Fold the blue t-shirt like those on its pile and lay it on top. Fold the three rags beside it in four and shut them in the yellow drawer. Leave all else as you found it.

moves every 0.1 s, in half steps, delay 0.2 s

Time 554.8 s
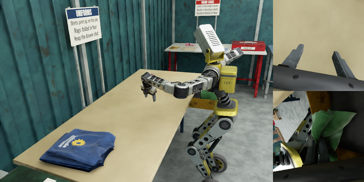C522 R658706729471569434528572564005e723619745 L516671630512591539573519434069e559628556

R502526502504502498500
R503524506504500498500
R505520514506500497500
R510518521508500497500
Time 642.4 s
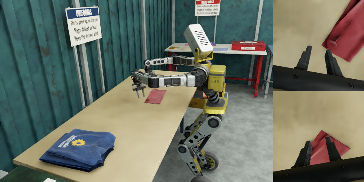C522 R525688749513599489582496558034e590633766 L500688678517598507598483506033e522630610

R502502504499464506500 L506502501498484502500
R502502502499464506500 L506502499498484502500
R502502502499466506500 L506502499498484500500
R502504502499466506500 L506504501498484500500
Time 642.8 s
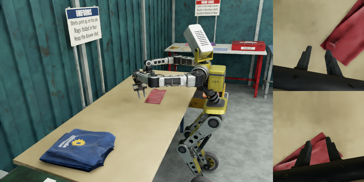C522 R525689750511599491563500578034e591633767 L501689679514599507597485517033e522630609

R502502502499464506500 L506504501498484502500
R502502502497464506500 L506502499498484502500
R502502502497464506500 L506502499498484502500e500492498
R502504502498464504500 L506502499496484502500
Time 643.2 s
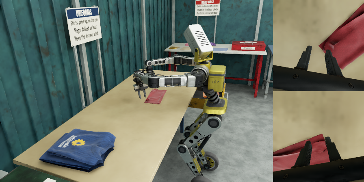C522 R526690750509599492540504592034e592634768 L503690679513599507595486529033e523630608

R502504502498464504500 L506502501498484502500
R502502502499464506500 L506502499498484500500
R502502502499466506500 L506504499498484500500
R502502502499466506503e509496507 L506502499496484502503
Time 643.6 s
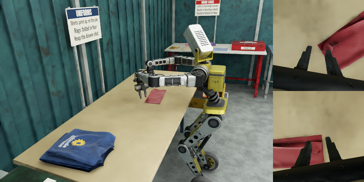C522 R526690751507599492513507599034e594634770 L504690679510599507590488541033e523628607

R502504500497464506500 L506502499496484502500
R502502502497464506500 L508502501498486502500
R502504502499464506500 L506504501498486502500
R502506502499466506500 L506506499498486500500
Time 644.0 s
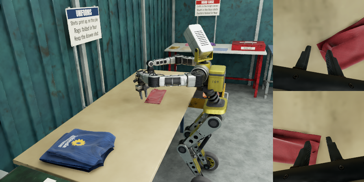C522 R527691751504600492486509599037e595634771 L505691679508600506585490552036e523628607

R500518500498480502500 L504518500500490500500
R500530500 L502530500500496500500
R500524498500500500500 L500524500
R500510500
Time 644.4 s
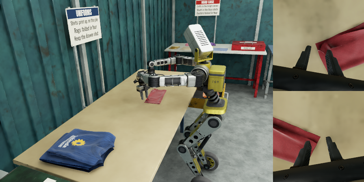C522 R527694751503600491467509594037e596637771 L506693679507600506580491559036e523630607

L500500500
hold
R500498500500498500500 L500500500500502500500
R506496497502490502500 L504498500500512502500
